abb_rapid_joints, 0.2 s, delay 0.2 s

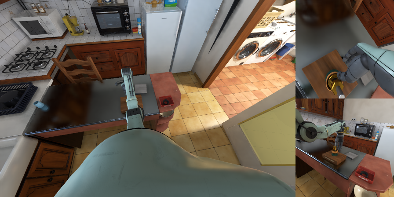R joints 0 38 69 6 -97 -18, 696 36 99, -43 -12 -89, 84 31 -44, 46, tips 24 26 148, 27 90 150, 5 91 150, -16 91 146. Torso joints 723. Camera 101 -15 852, 55 -13 -82, -23 -97 0
MoveAbsJ [-0.4,37.8,68.5,5.6,-96.9,-17.6], vmax, fine, tool0;
g_MoveTo 45.8;
Set_thumb [24.2,25.6,148.1];
Set_index [27.0,90.3,150.4];
Set_middle [5.2,90.7,149.6];
Set_ring [-16.1,91.4,145.7];
Set_torso [723.4];

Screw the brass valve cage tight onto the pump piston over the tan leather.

MoveAbsJ [8.0,27.8,84.1,22.3,-92.8,-26.2], vmax, fine, tool0;
g_MoveTo 49.4;
Set_thumb [16.9,21.4,148.8];
Set_middle [5.2,91.0,149.9];
